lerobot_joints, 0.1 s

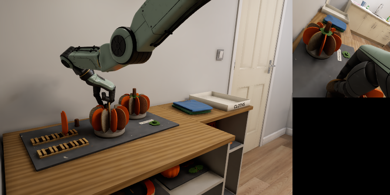R joints -11 46 42 -37 -102 121, 731 -9 120, 13 -8 -99, -34 -94 3, 0, tips 19 45 149, 22 68 150, 8 53 80, -13 50 72. Torso joints 729. Base. Camera -109 386 386, 77 -59 -24, -60 -80 2
{"j1.pos": -11.5, "j2.pos": 45.9, "j3.pos": 42.5, "j4.pos": -37.4, "j5.pos": -101.6, "j6.pos": 120.6, "grip.pos": 0, "thumb_x.pos": 19.2, "thumb_y.pos": 45.2, "thumb_z.pos": 148.8, "index_x.pos": 21.9, "index_y.pos": 67.6, "index_z.pos": 150.4, "middle_x.pos": 7.9, "middle_y.pos": 52.7, "middle_z.pos": 80.1, "ring_x.pos": -13.1, "ring_y.pos": 49.5, "ring_z.pos": 71.6, "t1.pos": 728.6, "forward.pos": 0.0, "left.pos": 0.0, "turn_left.pos": 0.0}

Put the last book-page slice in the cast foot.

{"j1.pos": -11.5, "j2.pos": 45.9, "j3.pos": 42.5, "j4.pos": -37.4, "j5.pos": -101.6, "j6.pos": 120.6, "grip.pos": 1, "thumb_x.pos": 19.2, "thumb_y.pos": 40.2, "thumb_z.pos": 148.8, "index_x.pos": 20.9, "index_y.pos": 72.5, "index_z.pos": 150.4, "middle_x.pos": 7.9, "middle_y.pos": 52.7, "middle_z.pos": 83.1, "ring_x.pos": -13.1, "ring_y.pos": 48.5, "ring_z.pos": 73.6, "t1.pos": 728.6, "forward.pos": 0.0, "left.pos": 0.0, "turn_left.pos": 0.0}
